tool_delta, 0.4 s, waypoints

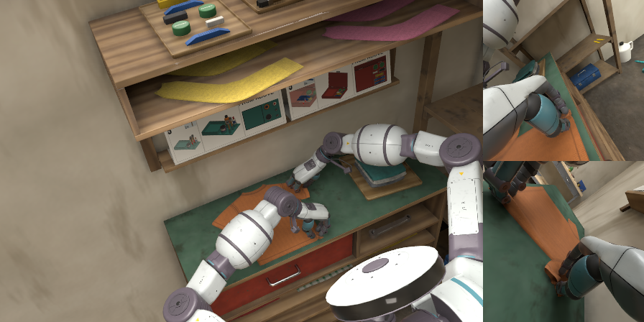R 58 1322 1305, -19 93 31, -92 -6 -39, 17, tips 21 39 154, 29 76 155, 6 77 154. L 87 1324 1070, -1 100 5, -92 2 -39, 11, tips 21 -43 153, 30 -75 154, 6 -74 154. Base. Camera 2185, -9 66 75, 99 14 0

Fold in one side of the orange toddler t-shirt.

R500504502500500500483t500509500i501490500m500492500 L500502501500500500489t500496500i500508500m500507500 B500500500
